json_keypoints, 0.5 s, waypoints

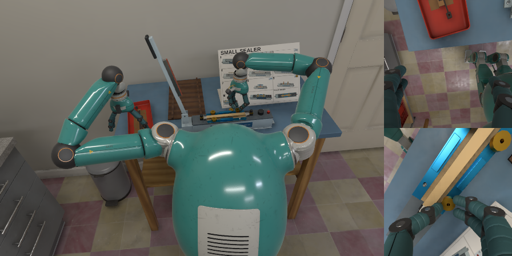R 427 -44 97, -1 1 -100, 65 76 0, 15, tips 0 -17 145, 12 16 146, -12 15 146. L 184 404 173, 0 0 -100, 0 -100 0, 126, tips 0 75 145, 12 -74 147, -12 -74 147. Base. Camera -548 11 826, 74 13 -66, 11 -99 -8
{"right": {"points": [428.0, -45.4, 217.3, 415.4, -57.4, 97.2, 438.0, -30.7, 97.3], "thumb": [0.0, -16.5, 145.0], "index": [11.5, 15.8, 146.2], "middle": [-11.5, 15.4, 146.3]}, "left": {"points": [183.6, 403.7, 293.5, 183.6, 330.6, 173.5, 183.6, 476.7, 173.5], "thumb": [0.0, 75.1, 145.5], "index": [11.5, -74.0, 146.6], "middle": [-11.5, -74.0, 146.6]}, "base": [0.0, 0.0, 0.000]}

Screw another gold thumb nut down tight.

{"right": {"points": [429.4, -46.0, 217.7, 436.8, -61.0, 97.4, 419.4, -28.2, 98.0], "thumb": [0.0, -17.3, 145.1], "index": [11.5, 17.2, 146.4], "middle": [-11.5, 17.1, 146.5]}, "base": [-0.1, 0.1, 0.000]}
